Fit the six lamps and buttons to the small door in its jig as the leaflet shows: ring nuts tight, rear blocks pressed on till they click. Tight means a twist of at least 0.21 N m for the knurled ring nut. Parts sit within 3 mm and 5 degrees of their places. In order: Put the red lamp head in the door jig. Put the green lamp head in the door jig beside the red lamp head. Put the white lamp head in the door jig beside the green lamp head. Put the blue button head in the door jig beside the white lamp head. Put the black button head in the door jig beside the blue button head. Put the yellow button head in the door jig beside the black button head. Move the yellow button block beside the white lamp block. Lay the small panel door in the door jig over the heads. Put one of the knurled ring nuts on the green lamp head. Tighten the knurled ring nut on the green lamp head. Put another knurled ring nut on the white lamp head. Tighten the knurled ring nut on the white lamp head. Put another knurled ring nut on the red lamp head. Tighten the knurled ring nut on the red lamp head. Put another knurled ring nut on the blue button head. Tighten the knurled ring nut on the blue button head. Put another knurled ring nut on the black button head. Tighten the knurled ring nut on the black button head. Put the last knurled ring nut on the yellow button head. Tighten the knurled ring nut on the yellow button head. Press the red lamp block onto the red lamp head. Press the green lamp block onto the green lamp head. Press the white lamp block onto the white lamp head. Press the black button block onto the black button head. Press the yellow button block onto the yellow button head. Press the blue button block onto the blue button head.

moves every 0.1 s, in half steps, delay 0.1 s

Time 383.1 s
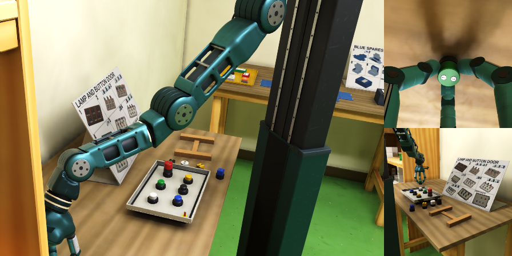C525 R436667412500600500556500583023t500480653i519511652m485509653e495587464

R501474501t500526484i468482476m532482475
R501468501t500525485m531482476
R500464500i469482477
R500466500
R499478499
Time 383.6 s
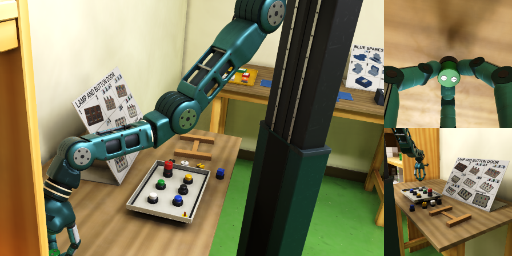C525 R436659412500600500556500583020t500482651i518510652m486508651e498590466

hold
hold
hold
R505478507
R512456516501498501500
R529454546501494501500
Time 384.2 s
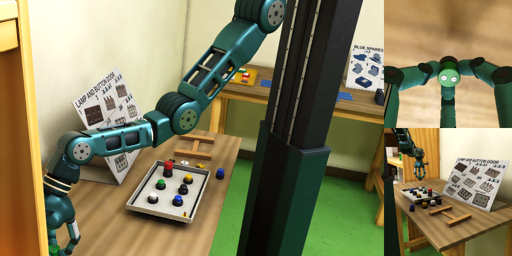C525 R437655412500600500556500583020t500482651i518510652m486508651e499591467

R548464574500492500500
R560478594499492499500
R562490601501492499500
R564498599501492499500m530483478
R562500598501494499500
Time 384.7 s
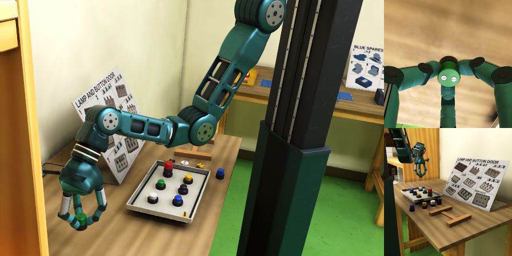C525 R449647432499600500551501586020t500482651i518510652m486508651e513605482

R562500598503496497500
R564500599503496497500
R564500602501498499500
R562498601
R564498599501504499500
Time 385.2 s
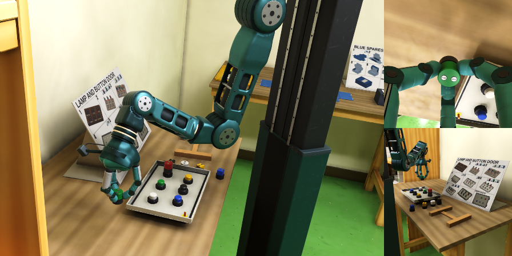C525 R466646459499600500547501588020t500482651i518510652m487508651e532614497

R564500599501508499500
R561500597501510499500
R559502592501510499500i468481477m530484478
R553506581501512499500
R542512569501514499500
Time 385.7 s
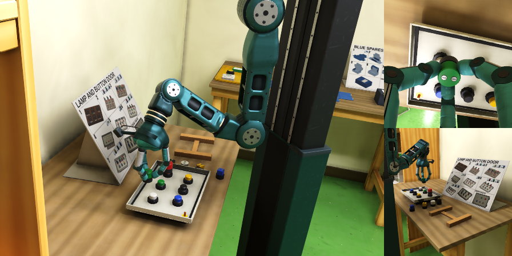C525 R483646485499600499553501585020t500482651i518510652m487508651e553615503

R527522547501510499500
R517528526501506499500
R508518512
R502506504503502500500
hold
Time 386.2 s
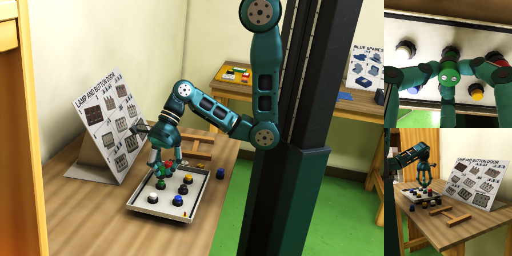C525 R490650497499600499560501580020t500482651i518510652m487508651e563613500

Ri468481476m530484478
R500500500500498500500i468481476m530484478
R504508501501494501500i469481476m530484478
R506516503502492504500i469481476m530484478
R504518501500494503500i468481476m530485478
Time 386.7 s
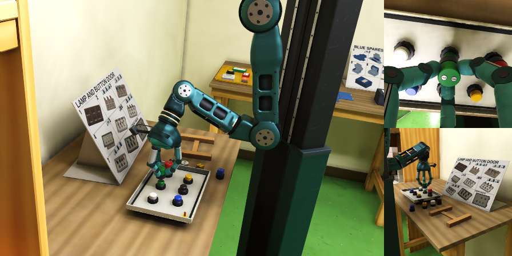C525 R490651497499600501559500581020t500482651i518510652m487508651e563613500

R501516501i468480476m530485478
R499514501i469481476m530485478
R500514500i469481476m530485478
R500512500i469480476m530485478
R500512500i468480476m530485479
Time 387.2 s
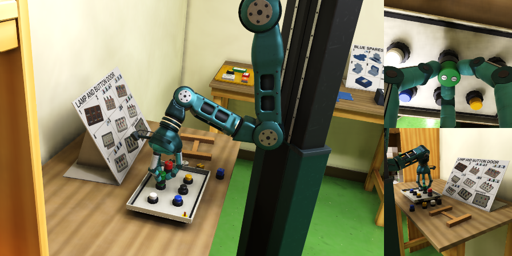C525 R491655497498600501556501583020t500482651i518510652m487508651e565613499

R500510500t501524486i469480477m530485479
R500512500t501524486i469480476m530485479
Rt501524486i469480476m530485479
Rt501524486i469480476m530485479
Rt501524486i469480476m530485479
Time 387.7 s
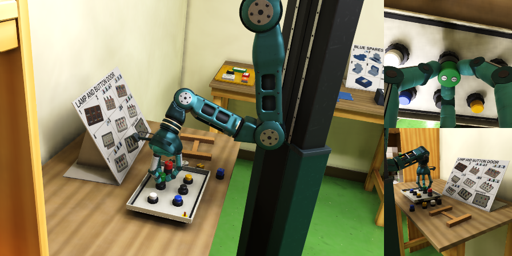C525 R491656497497600501556501583020t500482651i518510651m487508651e566612499

Rt501524486i469480476m530485479
R500510500t501524486i469480476m530485479
R500502500t501524486i469480476m530485479
R500494500t501524486i469480476m530485479
R500494500t501524486i469480476m530486479
Rt501524486i469480476m530486479
Rt501524486i469480476m530486479
